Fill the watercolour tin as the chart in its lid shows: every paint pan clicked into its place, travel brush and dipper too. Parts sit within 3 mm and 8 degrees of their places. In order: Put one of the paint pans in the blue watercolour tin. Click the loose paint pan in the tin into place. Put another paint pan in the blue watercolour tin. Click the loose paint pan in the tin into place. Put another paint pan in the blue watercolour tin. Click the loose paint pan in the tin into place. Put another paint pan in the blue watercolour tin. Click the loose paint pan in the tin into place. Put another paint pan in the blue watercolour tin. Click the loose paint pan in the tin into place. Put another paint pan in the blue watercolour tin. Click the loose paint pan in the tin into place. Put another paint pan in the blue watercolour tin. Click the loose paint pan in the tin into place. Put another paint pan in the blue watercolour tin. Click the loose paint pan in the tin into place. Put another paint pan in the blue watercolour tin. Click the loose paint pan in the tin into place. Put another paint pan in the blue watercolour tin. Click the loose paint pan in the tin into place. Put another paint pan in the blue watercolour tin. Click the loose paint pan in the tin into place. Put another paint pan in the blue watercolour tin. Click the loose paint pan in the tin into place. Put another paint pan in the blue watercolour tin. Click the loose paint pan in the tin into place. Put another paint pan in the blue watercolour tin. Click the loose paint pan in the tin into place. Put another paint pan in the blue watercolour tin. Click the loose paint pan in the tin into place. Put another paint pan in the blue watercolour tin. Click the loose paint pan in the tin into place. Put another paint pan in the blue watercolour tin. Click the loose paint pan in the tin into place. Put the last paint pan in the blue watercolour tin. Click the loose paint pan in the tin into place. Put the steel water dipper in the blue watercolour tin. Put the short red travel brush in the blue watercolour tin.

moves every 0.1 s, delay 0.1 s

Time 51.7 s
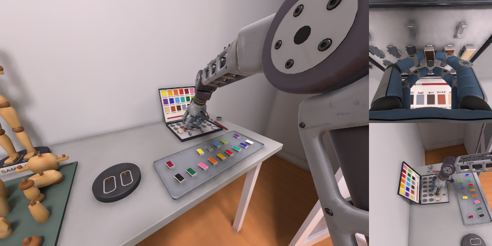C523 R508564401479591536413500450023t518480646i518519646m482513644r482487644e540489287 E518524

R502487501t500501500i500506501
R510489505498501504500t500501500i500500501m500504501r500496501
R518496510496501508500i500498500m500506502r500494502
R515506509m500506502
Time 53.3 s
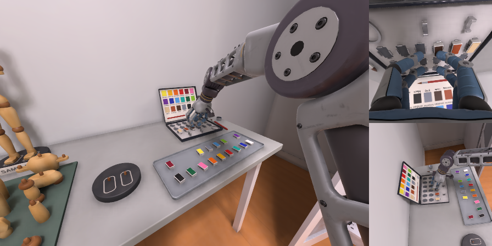C523 R513561404471590532413490451026t518479647i518521650m482520646r482480647e544491291 E518524

R503480478i500501499
R507489463501501498500i500499497
R510497451501502497500i500498497
R510501447501502497500i500499498
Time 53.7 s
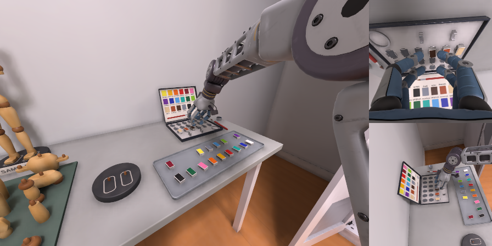C523 R515556390474590534413493452026t518479647i518521648m482520646r482480647e545483277 E518524

R510502447501502498500
R510503447501502498500
R510503450501502498500
R509502454500502497500
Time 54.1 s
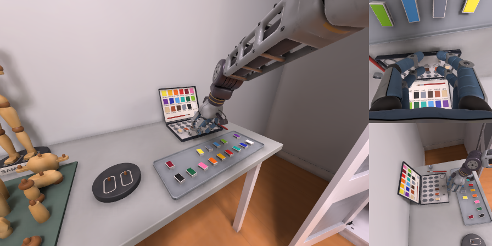C523 R520558367478590537411497455025t518479647i518520647m482520646r482480647e548475256 E518524

R507502462500502497500
R504501472501502498500
R503501483
R501500492500501499500
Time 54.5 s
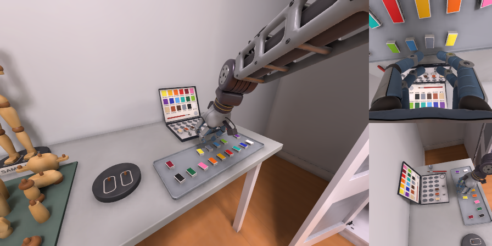C523 R522558357481590539410499457025t518479647i518520647m482520646r482480647e549472244 E518524

hold
R500500500
hold
R500502501
R501508501
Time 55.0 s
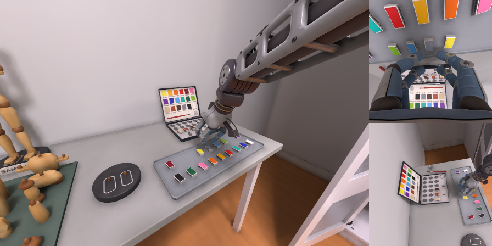C523 R522558357482591538410500457025t518479647i518520647m482520646r482480647e549472244 E518524

R502516501
R502518501
R501515501500499500500t500503500i500497500m500499500r500502500
R500510500t500506500i500494500m500495500r500505500
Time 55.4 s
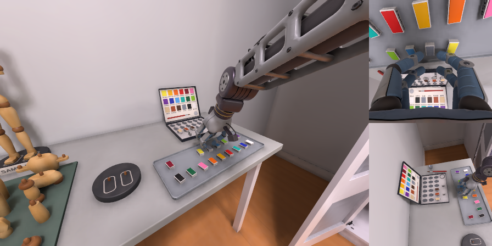C523 R523564357482591538410500457025t518479647i518520647m482520646r482480647e549473246 E518524

R500507500
R499504500r500504500
Rt500506498i500491497m500494498r500507498
Rt500511495i500484493m500487494r500514494
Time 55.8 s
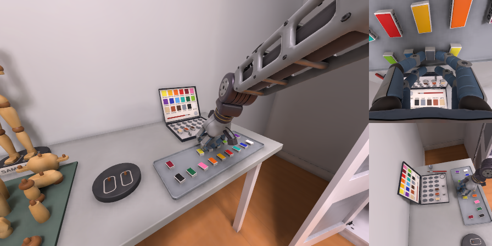C523 R523566357481590538410500457017t518484647i518516647m482516646r482485647e549473247 E518524

Rt500511495i500484493
Rt500508496i500488495m500494497r500506497
R500498500t500507497i500490496m500500501r500499500
R500490500t500509496i500488495m500498499r500502499
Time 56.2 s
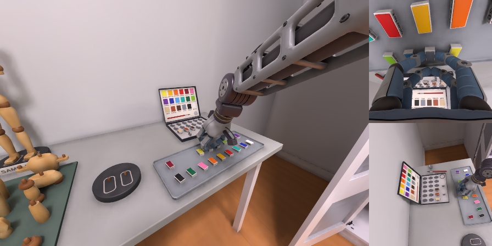C523 R523566357482591538410500457014t518485646i518515646m482507643r482494643e549473247 E518524

R499481505t500510496i500486495m500496499r500504498
R498474514500499500500t500507498i500491497m500501500r500500501
R497479528t500506498i500493498m500503501r500498501
R496489541500499500500
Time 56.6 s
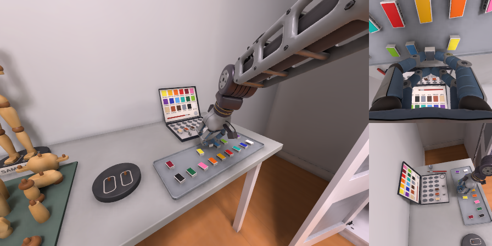C523 R522558361481591538410500456015t518485646i518515646m482508643r482493643e549473249 E518524

R494500550500498500500t500505498m500502501r500498501
R494502553
R494503553500498500500r500499500
R494503553t500507498i500491497m500499500r500501499
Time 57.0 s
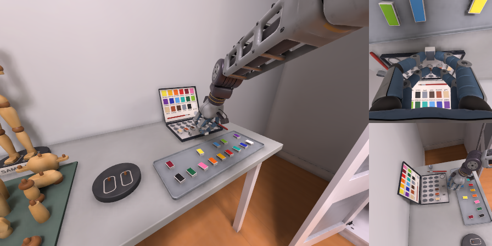C523 R520557380481591537411500454015t518485646i518515646m482510644r482491644e546479269 E518524

R494504550501499500500t500505498i500493498m500501500r500499500
R495503545501499500500r500499500
R496502537501498500500t500506498i500491497m500499500r500501500
R497501528t500504498i500493497m500501500r500499500
